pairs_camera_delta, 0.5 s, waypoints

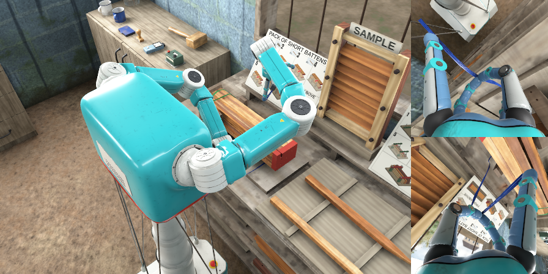R 281 -208 1412, 41 40 82, -63 -52 57, 0, tips 0 -4 111, 87 0 116, 0 7 111, -79 0 120. L 79 182 1527, 6 70 71, -63 -52 58, 0, tips 0 6 111, 85 0 118, 0 -5 110, -85 0 118. Base. Camera 2093, -6 -70 -71

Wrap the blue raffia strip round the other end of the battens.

R: position x=-39 y=+55 z=-15 rotation rx=-3.2 ry=-2.8 rz=+3.0 grip=+1 thumb thumb_x=+0 thumb_y=+3 thumb_z=-2 index index_x=+0 index_y=+0 index_z=+0 middle middle_x=+0 middle_y=-5 middle_z=-3 ring ring_x=+0 ring_y=+0 ring_z=+0 | L: position x=+14 y=+23 z=+37 thumb thumb_x=+0 thumb_y=-3 thumb_z=-2 index index_x=+1 index_y=+0 index_z=-1 middle middle_x=+0 middle_y=+3 middle_z=-2 ring ring_x=-1 ring_y=+0 ring_z=-1
